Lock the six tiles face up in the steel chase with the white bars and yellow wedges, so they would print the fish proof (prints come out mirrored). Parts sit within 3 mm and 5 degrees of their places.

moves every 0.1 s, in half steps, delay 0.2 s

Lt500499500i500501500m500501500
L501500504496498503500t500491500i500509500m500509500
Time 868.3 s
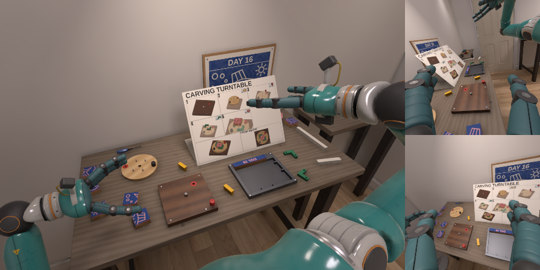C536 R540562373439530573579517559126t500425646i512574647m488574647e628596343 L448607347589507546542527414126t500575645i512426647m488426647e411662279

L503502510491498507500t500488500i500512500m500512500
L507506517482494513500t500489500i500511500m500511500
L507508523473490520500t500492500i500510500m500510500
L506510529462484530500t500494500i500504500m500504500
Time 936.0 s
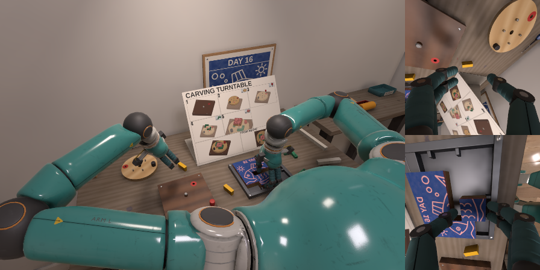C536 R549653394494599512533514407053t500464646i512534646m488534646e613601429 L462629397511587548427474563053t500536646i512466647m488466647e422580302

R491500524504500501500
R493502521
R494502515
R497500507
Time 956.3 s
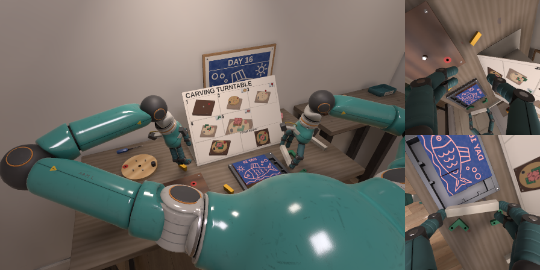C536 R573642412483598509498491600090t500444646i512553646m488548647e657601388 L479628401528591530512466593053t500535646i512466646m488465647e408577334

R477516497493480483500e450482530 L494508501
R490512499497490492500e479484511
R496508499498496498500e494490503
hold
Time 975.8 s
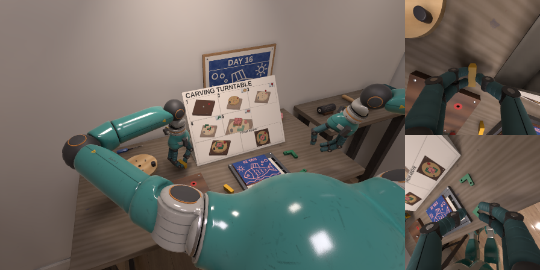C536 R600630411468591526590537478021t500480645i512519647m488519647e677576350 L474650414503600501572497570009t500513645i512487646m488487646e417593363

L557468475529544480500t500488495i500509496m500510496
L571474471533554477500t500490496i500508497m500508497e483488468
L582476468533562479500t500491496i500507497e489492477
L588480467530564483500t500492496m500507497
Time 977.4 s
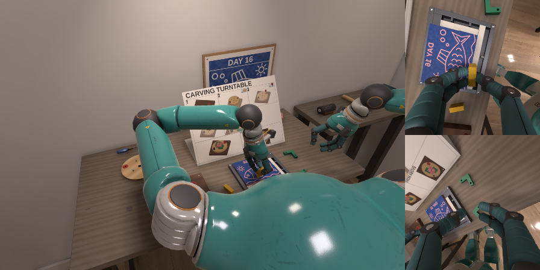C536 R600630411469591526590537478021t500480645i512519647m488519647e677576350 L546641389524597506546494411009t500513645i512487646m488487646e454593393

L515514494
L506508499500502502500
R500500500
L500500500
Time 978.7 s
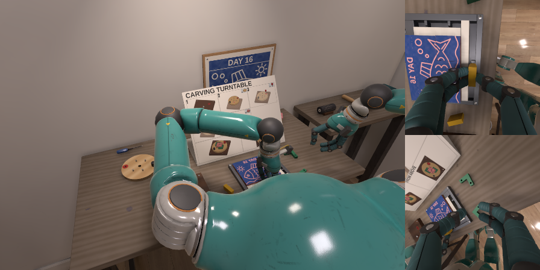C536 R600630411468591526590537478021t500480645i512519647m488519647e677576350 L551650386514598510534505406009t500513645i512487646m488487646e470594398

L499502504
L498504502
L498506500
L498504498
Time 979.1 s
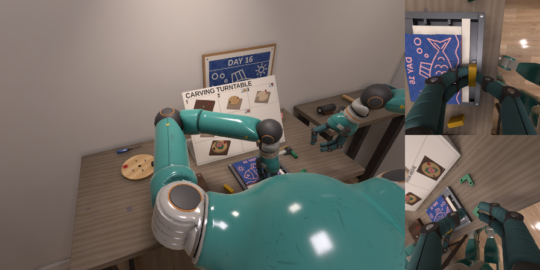C536 R600630411468591526590537478021t500480645i512519647m488519647e677576350 L551651386514598510534505406009t500513645i512487646m488487646e470595398

L496502499
L498502500497500507500t500490496i500509497m500510496
L502502502494500515500
L506504501493500521500
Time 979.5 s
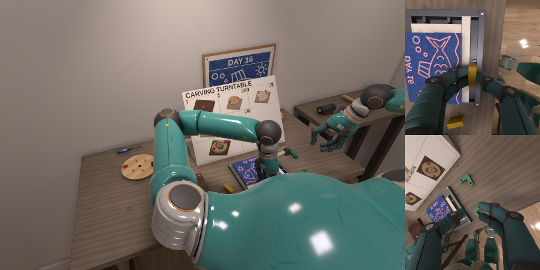C536 R600630411468591526590537478021t500480645i512519647m488519647e677576350 L550651386514598510534505406009t500513645i512487646m488487646e469595398

L506506501493500521500
L504508501494500515500
L502510502
L502510502498500502500
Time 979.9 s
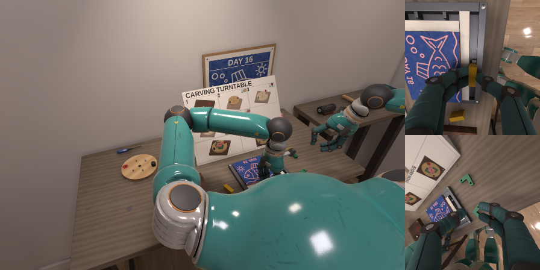C536 R600630411468591526590537478021t500480645i512519647m488519647e677576350 L551652386500600505533505406009t500513645i512487646m488487646e477594399

hold
hold
hold
L498504500t500495498i500504498m500505498
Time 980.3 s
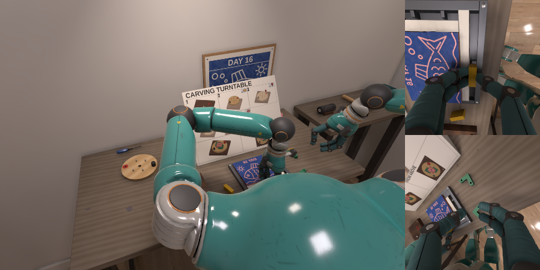C536 R600630411468591526590537478021t500480645i512519647m488519647e677576350 L551653386498600504533504406009t500513645i512487646m488487646e479594399

L498500500t500501500i500501500m500501500
L499486504489498496500t500501500i500499500m500499500
L499474506478496491500t500502500i500498500m500498500
L499478504483496492500
Lm500498500
L502500500t500502500i500499500m500498500
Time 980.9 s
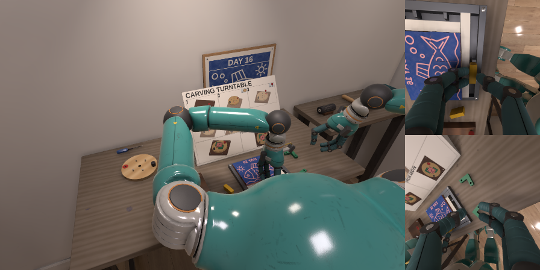C536 R600630411468591526590537478021t500480645i512519647m488519647e677576350 L551649387502600494535494406013t500516645i512485646m488486646e476594399

hold
Li500499500
hold
Lt500496500i500504500m500504500
hold
Lt500496500m500504500
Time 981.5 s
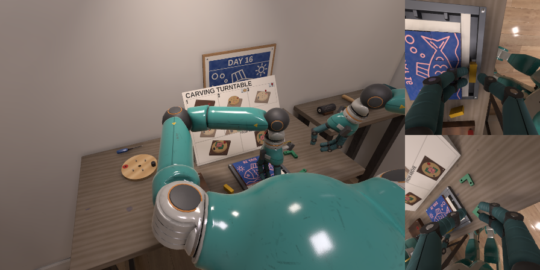C536 R600630411468591526590537478021t500480645i512519647m488519647e677576350 L551649387503600493535493407017t500518645i512484646m488484646e475595399

Lt500496500i500504500m500504500
Lt500496500i500504500m500504500
Lt500496500m500504500
Lt500496500i500504500m500504500
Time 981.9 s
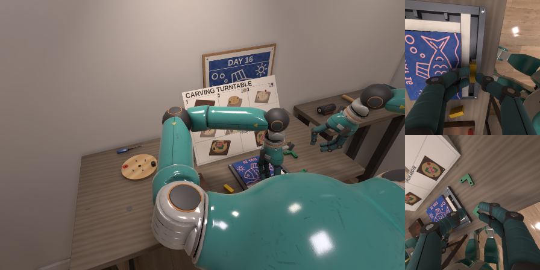C536 R600630411468591526590537478021t500480645i512519647m488519647e677576350 L551649387503600493535493407008t500513645i512488646m488488646e475595399

Lt500496500i500504500m500504500
Lt500496500i500504500m500504500
L502500500t500499500i500501500m500501500
L502502500498500502500t500495498i500503499m500504499
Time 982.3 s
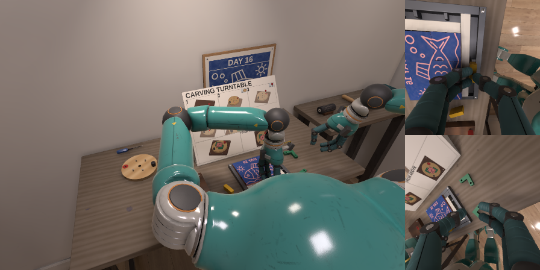C536 R600630411468591526590537478021t500480645i512519647m488519647e677576350 L551649387503600493535493407000t500508645i512493646m488493646e475595399

L500506502t500492496i500506497m500506497
L500510502500500500500m500506497
L500512500t500499500i500501500m500501500
L500516500t500498499i500501500m500501500
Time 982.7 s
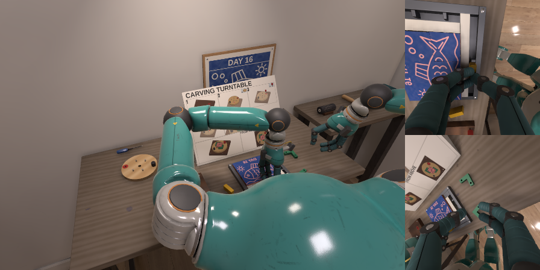C536 R600630411468591526590537478021t500480645i512519647m488519647e677576350 L551650387502600492535492407000t500504644i512496646m488496646e476595399

L498522500t500495498i500503499m500503499
L498524500t500494497i500504498m500504498
L498522500i500504499
L498522502m500504499
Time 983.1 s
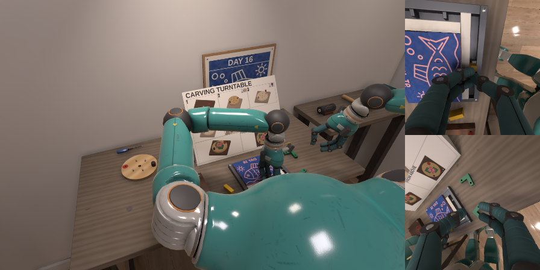C536 R600630411468591526590537478021t500480645i512519647m488519647e677576350 L551651387502600493535493407000t500504644i512496645m488497645e476596399

L498524502
L498522500
L500514500
L500512500
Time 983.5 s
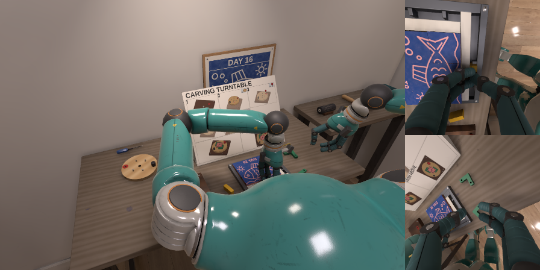C536 R600629411468591526590537478021t500480645i512519647m488519647e677576350 L551652387503600493535492407000t500504644i512497645m488497645e476597399

hold
hold
L500498498t500496498i500501499m500501499e500490500
L500486498t500505501i500493501m500494501
L500472500t500514501i500485501m500485501
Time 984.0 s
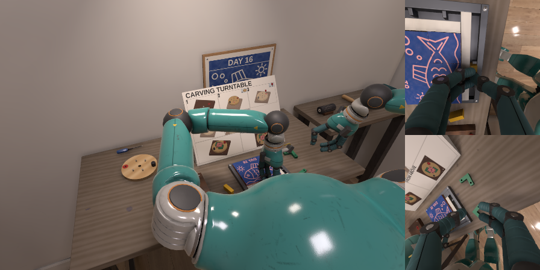C536 R600630411468591526590537478021t500480645i512519647m488519647e677576350 L551652387502600493535492407000t500504644i512497645m488497645e476596399

L500468500t500517501i500484501m500484501
L500478500t500513501i500488501
hold
hold
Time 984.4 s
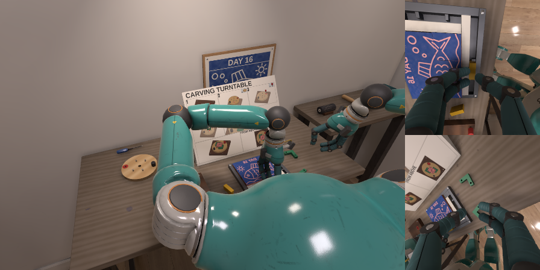C536 R600629411468591526590537478021t500480645i512519647m488519647e677576350 L551647387502600493535492407014t500516645i512485646m488485646e476593399

hold
R487498496500496498500t500495500i500504500m500504500 L488496502501498496500m500499500
R473496492499492496500t500487500i500513500m500513500 L474488504504494489500
R449496485499484494500t500482500i500518500m500519500 L454480507507488481500
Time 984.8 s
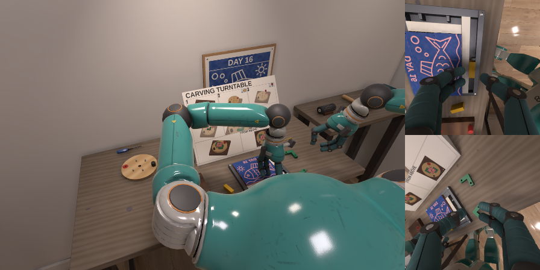C536 R600629411468591526590537478021t500480645i512519647m488519647e677576350 L551646387502600493535492407026t500522645i512479646m488480646e476592399

R430496480499476492500m500515500e476538584 L435470510509484476500
R407496473497468494500e457542607 L413462515510480472500
R388496466497460496500e435542623 L398456519510476470500
R377500461498456500500e421540621 L388456520509472476500
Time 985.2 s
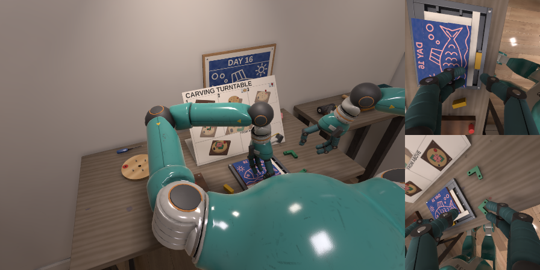C536 R589629408469593522593534488053t500464645i512534647m488535647e674582362 L542642389515599498541492409026t500522645i512479646m488479646e460592395

R375506462501456504500e405538611 L384460521506470485500
R375516462502456502500e394532602 L382466521505470493500
R373520462504458497500 L380470522506470499500
R371524462506458487500 L378474522506468501500
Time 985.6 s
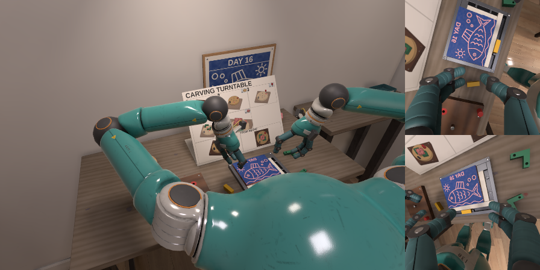C536 R563629400464593510592534517059t500461645i512537647m488538647e656590387 L519632393531595510558490419026t500522645i512479646m488479646e428589376

R375534460506460475500 L380486522506468499500
R386536464505462465500 L390494520508472497500
R399538470502468461500 L405502516509476495500
R422536475501474465500 L427508513507482495500
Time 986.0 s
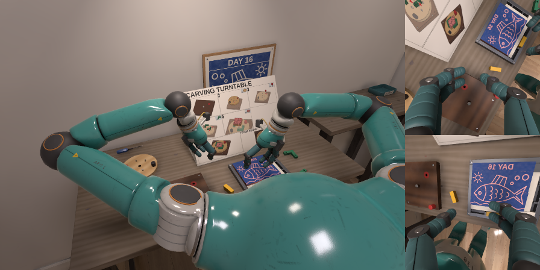C536 R536635391472596503585524546059t500461645i512537647m488538647e623593406 L493627398528593522575493434026t500522645i512479646m488479646e412583350

R445530482500482474500 L449510510503488495500
R468522490500490484500 L471510506502492498500
R485514496501496494500 L486510504
R496508499
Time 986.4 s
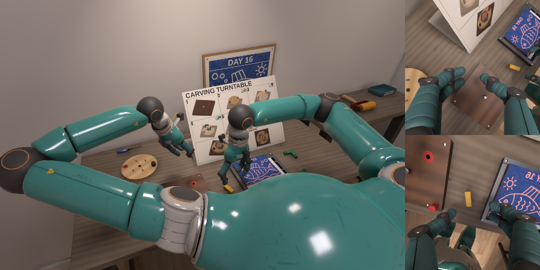C536 R519642386497600500578502563059t500461645i512537647m488538647e591592408 L476628401528591530583493444026t500522645i512479646m488479646e408576330

R500502500500500500500
R500500500
hold
R500502500t500504500i500496500m500496500
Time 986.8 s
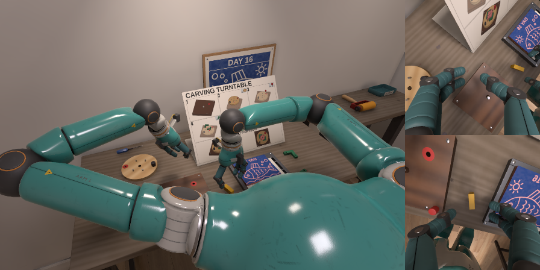C536 R517644385500600500577500564059t500461645i512537647m488538647e587592407 L475630401528591531584493446026t500522645i512479646m488479646e408576328

R498514500t500512500i500488500m500488500
R496528503t500512500i500488500m500488500
R494534503498500502500t500512500i500488500m500488500
R496534503t500512500i500487500m500487500
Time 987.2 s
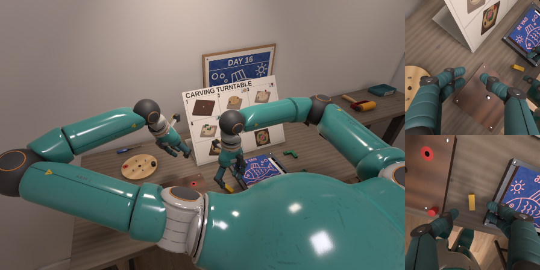C536 R516646385500600500577500564045t500468645i512531647m488531647e587593407 L475630401528591531584493446026t500522645i512479646m488479646e408576328

R498530502t500512500i500488500m500487500
R498524500t500504499i500496499m500496499
R498518500t500514495i500488496m500488496
R500512500t500503499i500497499m500497499
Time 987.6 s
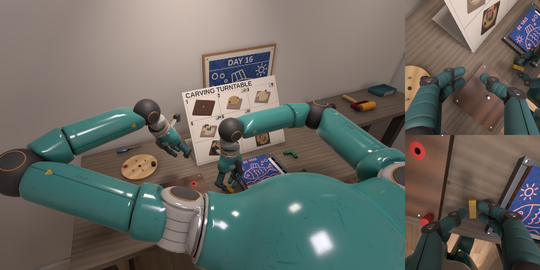C536 R516653386499600500577501564016t500483645i512517647m488517647e587597408 L475630401528591531584493446026t500522645i512479646m488479646e408576328

R500506500t500513495i500489496m500489496
Rt500522488i500481492m500481492
Rt500527484i500477489m500477489
hold
Rt500525486i500479490m500479490
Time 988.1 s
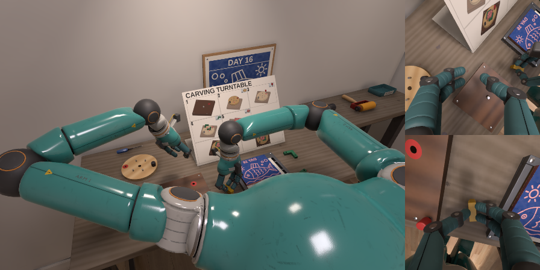C536 R516655386499600500577501564007t500488643i512512645m488512645e587599407 L475630401528591531584493446026t500522645i512479646m488479646e408576328

R500496500t500521489i500482492m500482492
R502488500500500500500
R507474503500500502500
R515464506501502504500t500517491i500489495m500489495
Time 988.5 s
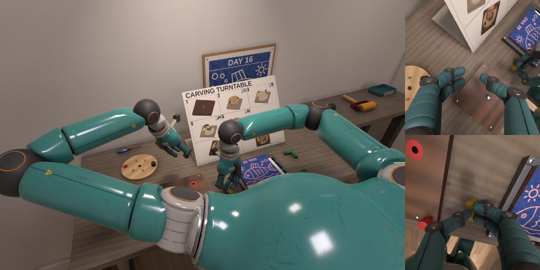C536 R515654386499600500577501564000t500491642i512507643m488507643e587598407 L475630401528591531584493446026t500522645i512479646m488479646e408576328

R531460516501506506500t500515492i500491496m500490496
R548458523503508508500t500514493i500492497m500492497
R569460532503512510500t500512494i500493497m500493497e591474503
R585466540506516511500t500511495i500494498m500494498
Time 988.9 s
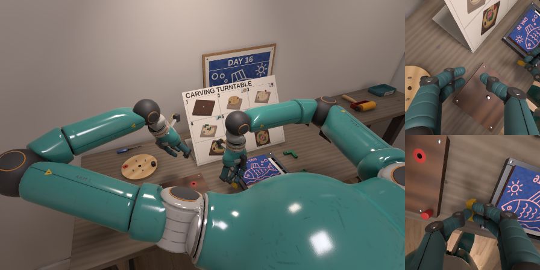C536 R520647388495600501578503562000t500490643i512507643m488507643e592595408 L475630401528591531584493446026t500522645i512479646m488479646e408576328

R596474547508518511500t500510495i500495498m500495498
R602484550509518507500t500509496
R603494552508520503500t500507497i500496499m500496499
R598502550508520499500t500506497i500497499m500497499
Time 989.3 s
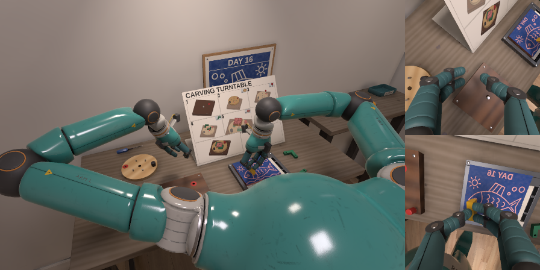C536 R539640398488599507585507553000t500491643i512508644m488508644e615591408 L475630401528591531584493446026t500522645i512479646m488479646e408576328

R589512544508518497500t500507497i500496499m500496499
R576518537505514495500t500506498i500497499m500497499
R557520530503512495500t500505499i500498500m500498500
R540518522501508496500t500503499
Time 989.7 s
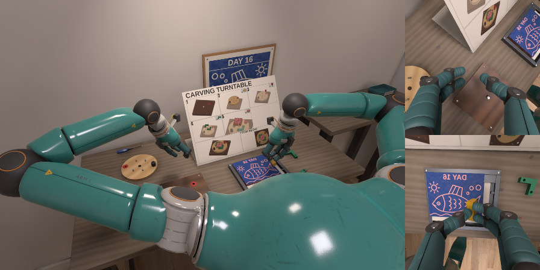C536 R560641408490598514591504541000t500490643i512508644m488508644e638591400 L475630401528591531584493446026t500522645i512479646m488479646e408576328

R522516513t500502499i500499500m500499500
R509512505500502498500t500501500i500500501m500500501
R502506502t500500501
Rt500499500
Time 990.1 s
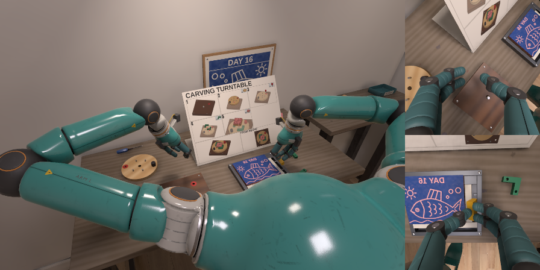C536 R568645412493599516593501536001t500490644i512508645m488508645e645592396 L475630401528591531584493446026t500522645i512479646m488479646e408576328

Rt500498500i500502500m500502500
Rt500496501i500504501m500504501
Rt500494501i500506501m500506501
Rt500487501i500513501m500514501
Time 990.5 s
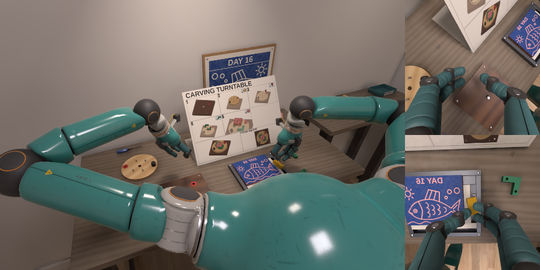C536 R568645412493599515593501536003t500489644i512509646m488509646e645593396 L475630401528591531584493446026t500522645i512479646m488479646e408576328

Rt500481500i500519500m500519500
Rt500485500
hold
hold
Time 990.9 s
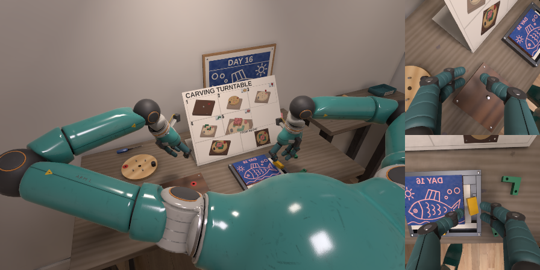C536 R568645412493599515593501536034t500473646i512524647m488525647e645593396 L475630401528591531584493446026t500522645i512479646m488479646e408576328

hold
hold
R510494501502500502500t500496500i500505500m500505500 L510500503500502500500t500504500i500495500m500495500
R523488505503500506500t500488500i500512500m500512500 L525498504502506500500t500511500i500489500m500489500
R540480510506500511500 L547496505504512497500
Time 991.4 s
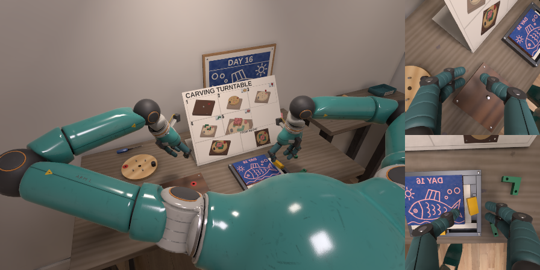C536 R568645412493599515593501536045t500468646i512531646m488531646e645593396 L475630401528591531584493446026t500522645i512479646m488479646e408576328

R557474514508500513500i500508500m500508500e572474437 L565496505504516497500e506524558
R578464519512502514500 L586496508503520495500e516528581
R590458523514502516500 L604496509503524495500
R601458526516502514500 L615498510503526495500
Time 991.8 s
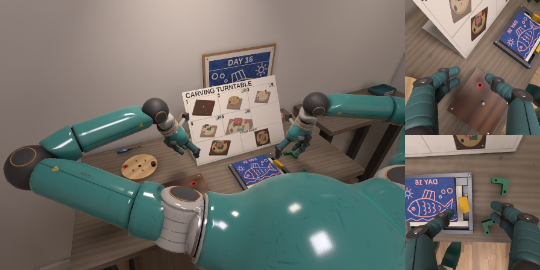C536 R576641414487597520593505536067t500457646i512541646m488541647e656590387 L484629402531590530579493439047t500533645i512469647m488469646e408580337

R605462527517502508500 L619500511505526495500
R607466529518504501500 L619504511508526497500e567530610
R610472530519506495500 L619510511510526499500e578522602
R610480530517506491500 L619516511514524496500
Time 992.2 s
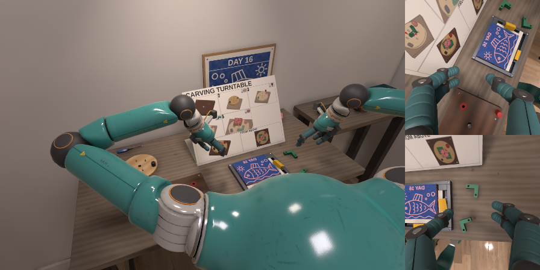C536 R597632420479592532593509536069t500456646i512543646m488543647e673581363 L508629405540588526566492425048t500533645i512468647m488468646e417588361

R607486529515506490500 L617520511519524493500
R597496526513506490500 L615526510525522488500
R584504524511504492500 L612530508530520483500
R565510519507502495500 L604536507533518479500
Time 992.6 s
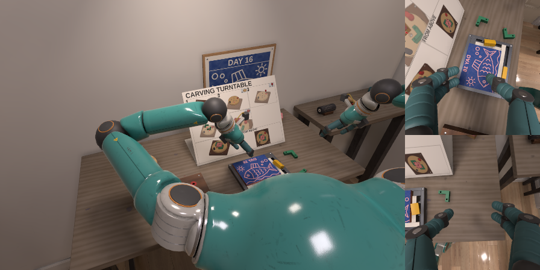C536 R622627427485589544595499533069t500456646i512543646m488543647e677573343 L534632407547584527551499414048t500533645i512468647m488468646e434594381

R546510513503502495500 L592536507533516477500
R523510507502502498500 L572532506529512480500
R508510503 L553528504524508484500
R502506500 L533522501515504490500
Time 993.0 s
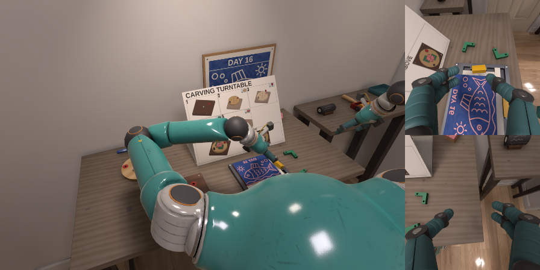C536 R637628431490587549595493531069t500456646i512543646m488543647e677570337 L557638409561570537539514409048t500533645i512468646m488468646e447607390

L514514500507502495500e506518499
R500500500 L504506499
hold
hold
